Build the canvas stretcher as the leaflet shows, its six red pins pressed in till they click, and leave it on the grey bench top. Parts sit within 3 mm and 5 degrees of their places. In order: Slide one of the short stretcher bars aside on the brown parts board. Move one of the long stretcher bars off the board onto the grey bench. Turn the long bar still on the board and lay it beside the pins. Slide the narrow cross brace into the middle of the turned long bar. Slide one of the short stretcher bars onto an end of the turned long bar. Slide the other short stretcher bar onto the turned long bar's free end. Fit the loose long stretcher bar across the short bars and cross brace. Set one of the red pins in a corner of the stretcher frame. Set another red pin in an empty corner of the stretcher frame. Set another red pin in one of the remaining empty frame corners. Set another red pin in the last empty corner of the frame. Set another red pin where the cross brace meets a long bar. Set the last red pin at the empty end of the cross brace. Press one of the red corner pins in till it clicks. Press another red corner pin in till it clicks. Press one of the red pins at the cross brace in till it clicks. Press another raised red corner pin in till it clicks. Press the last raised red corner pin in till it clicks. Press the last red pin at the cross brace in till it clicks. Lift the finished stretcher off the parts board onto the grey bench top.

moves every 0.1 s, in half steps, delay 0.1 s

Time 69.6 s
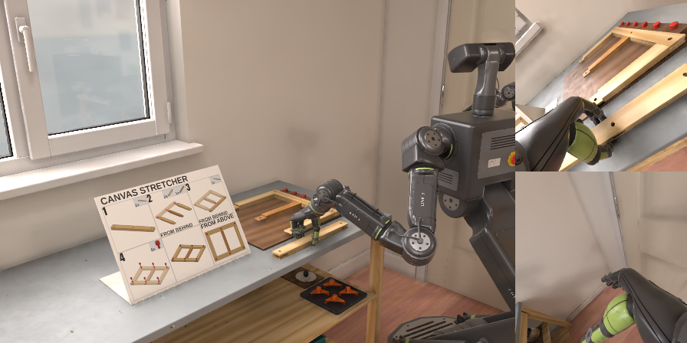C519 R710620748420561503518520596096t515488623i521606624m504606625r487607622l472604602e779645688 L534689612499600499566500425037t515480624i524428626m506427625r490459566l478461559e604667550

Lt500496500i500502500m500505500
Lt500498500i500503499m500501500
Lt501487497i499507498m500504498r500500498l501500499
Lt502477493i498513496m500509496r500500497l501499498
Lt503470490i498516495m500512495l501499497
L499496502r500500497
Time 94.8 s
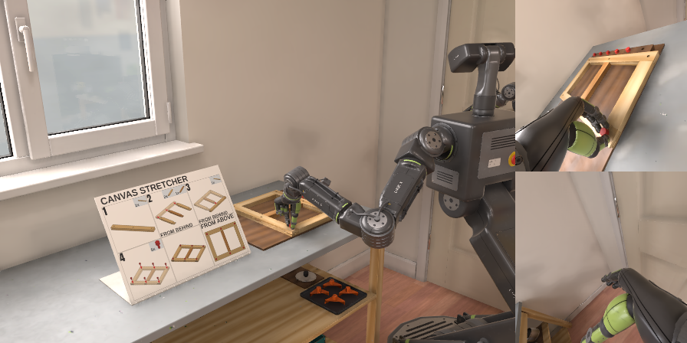C519 R711620748420561503518520596096t515488623i521606624m504606625r487607622l472604602e779645688 L523682628498600500520500402007t515465624i524443625m506443624r490457556l478458550e576654554

L498500499
hold
hold
Lt501494498i499504499m500503499
L499502502500498500500t500501500i500501500m500501500
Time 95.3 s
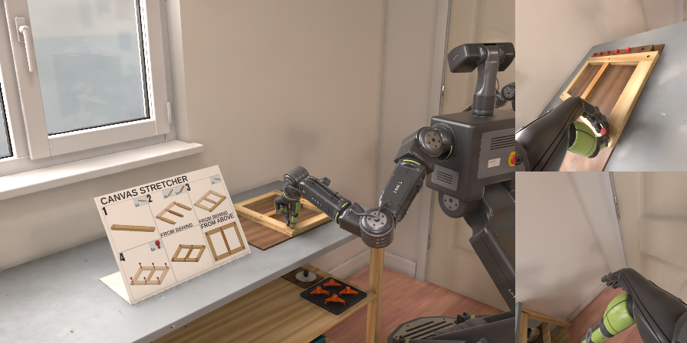C519 R710620748420561503518520596096t515488623i521606624m504606625r487607622l472604602e779645688 L523682628499600500520500402007t515465624i524443625m506443625r490457556l478458550e576654554

Lt500502500i500498500m500498500
L500502500500502500500t500504500i500496500m500495500
Lt500507500i500490500m500491500r500501502l500501501
Li500489500m500491500r500502506l501502505
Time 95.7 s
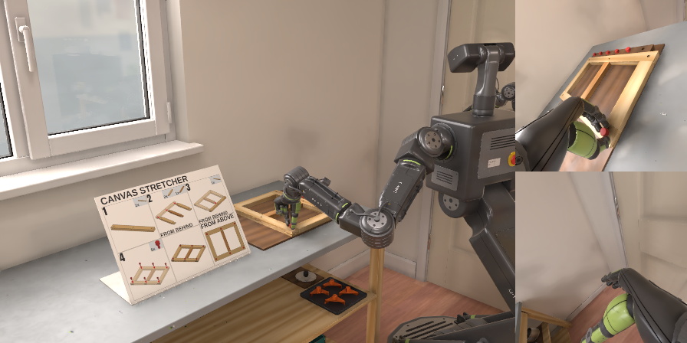C519 R710620748421561503518520596096t515488623i521606624m504606625r487607622l472604602e779645688 L523682628498600500520500402016t514470624i525439625m506438625r490457556l478458551e576654554

L499498502i499494500m500495500r500501504l500501504
L499496502t501501500r500502504l501502504
L500486504r500501505l500501504
L505476510l501501504
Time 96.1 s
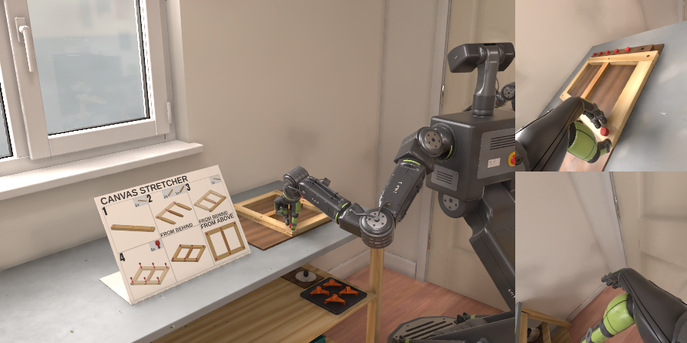C519 R710620748421561503518520596096t515488623i521606624m504606625r487607622l472604602e779645688 L522682628499600500520500402026t515474624i524432625m506433625r490459561l479461555e576654554

L518464530r500500504
L534458556
L552468584l500500501
L563482605
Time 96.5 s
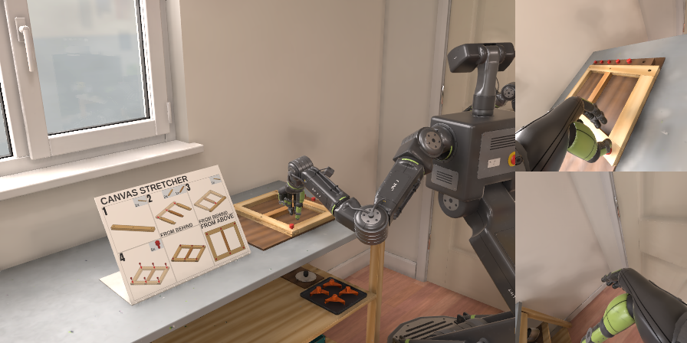C519 R710620748421561503518520596096t515488623i521606624m504606625r487607622l472604602e779645688 L528674637498600500520500402025t515474624i524433625m506433625r490460566l479461559e572652555

L568492614e442462540
L567496611
L559500593501500498500
L546500575e446442546
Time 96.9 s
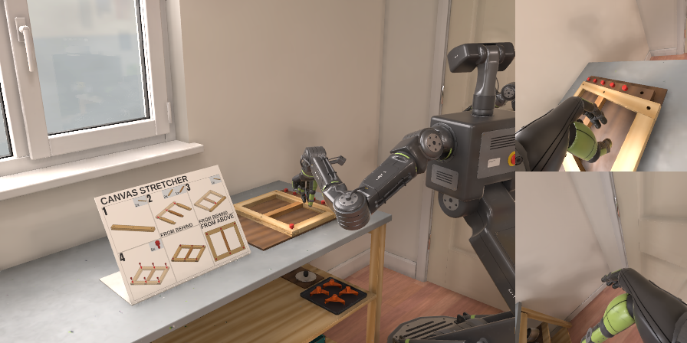C519 R710620749421561503518520596096t515488623i521606624m504606625r487607622l472604602e779645688 L542673660499600499519499402025t515473624i524433625m506433625r490460566l479461559e560645564

L541500567
L539504562
L535508560e486522561
L535510560e502562569
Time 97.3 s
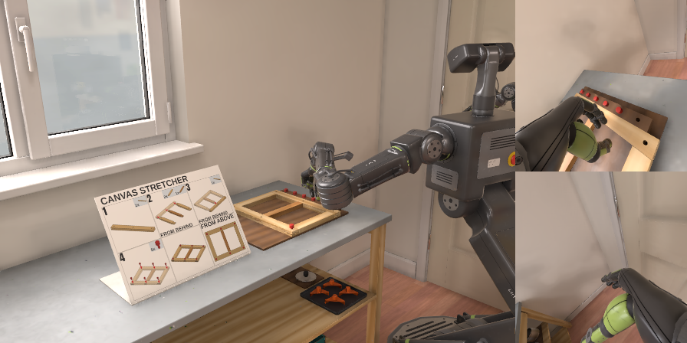C519 R710620749421561503518520596096t515488623i521606624m504606625r487607622l472604602e779645688 L550674674499600499520499402025t515473624i524433625m506433625r490460566l479461559e550634574

L534510558
L528510545
L519508529
hold
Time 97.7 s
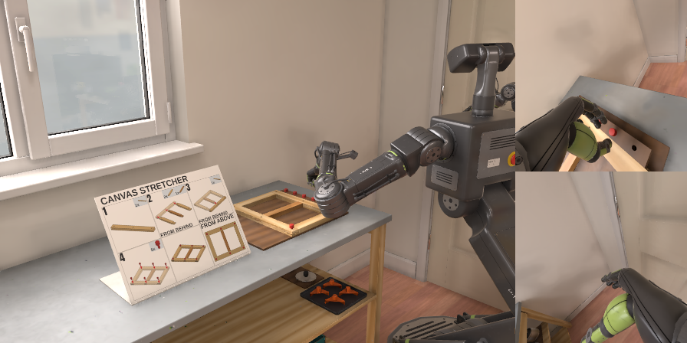C519 R710620749421561503518520596096t515488623i521606624m504606625r487607622l472604602e779645688 L557676685500600499520499402025t515473624i524433625m506433625r490460566l479461559e550646588

hold
L498498499
hold
hold
hold
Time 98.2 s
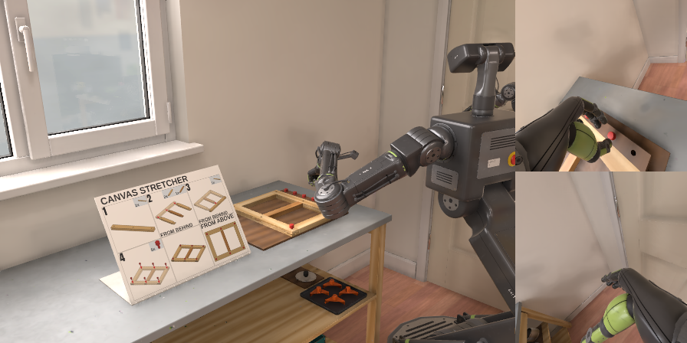C519 R710620749421561503518520596096t515488623i521606624m504606625r487607622l472604602e779645688 L557677686500600500520500402025t515473624i524433625m506433625r490460566l479461559e551647590

hold
hold
L499500497
L498500495
L499500497
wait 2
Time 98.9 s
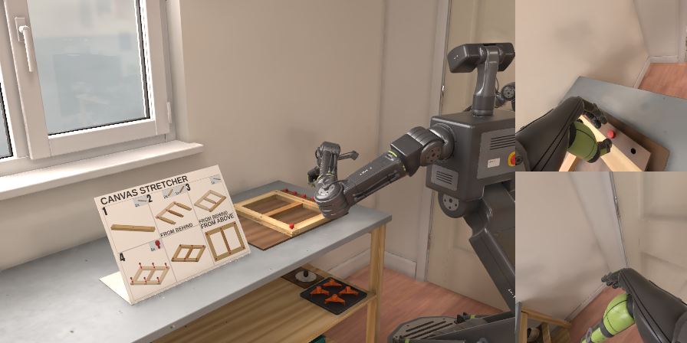C519 R710620749421561503518520596096t515488623i521606624m504606625r487607622l472604602e779645688 L557677686500600500520500402025t515473624i524433625m506433625r490460566l479461559e551647589

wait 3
L500504500
L500512500
L501520498
L501526498
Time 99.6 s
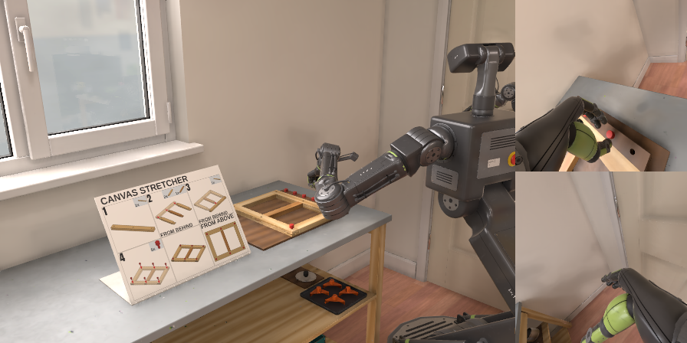C519 R710620749421561503518520596096t515488623i521606624m504606625r487607622l472604602e779645688 L557679686499600500520500402025t515473624i524433625m506433625r490460566l479461559e551647589

L501522498
L498514499
hold
L500502500
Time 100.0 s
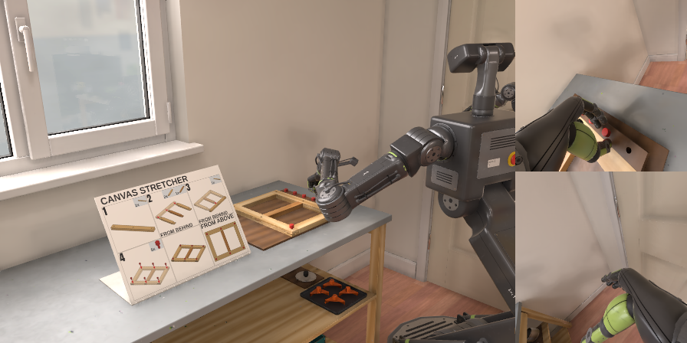C519 R710620749421561503518520596096t515488623i521606624m504606625r487607622l472604602e779645688 L557683686499600500520500402025t515473624i524433625m506433625r490460566l479461559e552649588

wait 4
L500498500
hold
L500498500
hold
L500498500
hold
Lt500496500i500504500m500504500
L500498500500498500500
Li500504500
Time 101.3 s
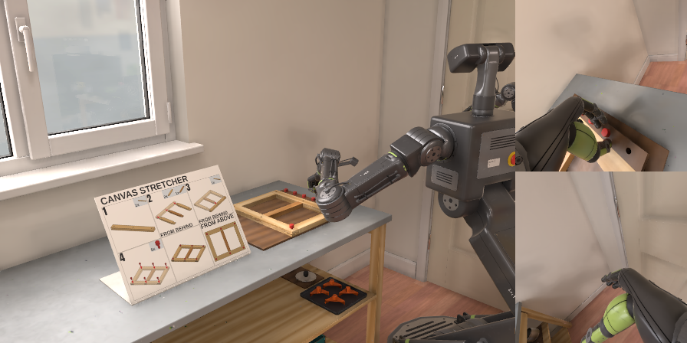C519 R710620749421561503518520596096t515488623i521606624m504606625r487607622l472604602e779645688 L557683686499600500520500402024t515473624i524433625m506433625r490460566l479461559e552649588

L500500500500500500500t500497500i500505500m500504500
L500500500500502500500t500497500
Lt500497500i500505500m500504500
Lt500497500i500505500m500504500
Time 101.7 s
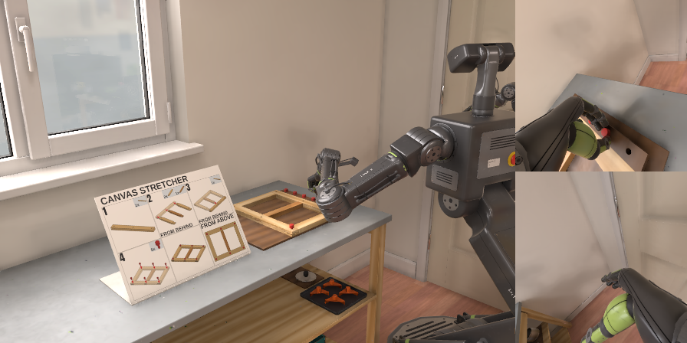C519 R710620749421561503518520596096t515488623i521606624m504606625r487607622l472604602e779645688 L557683686499600500520500402014t515468624i524439625m506439625r490460566l479461559e552649589

Lt500501500i500505500
Li500500499m500504501
Lt500501500i500499500m500504501
L501496498m500504500
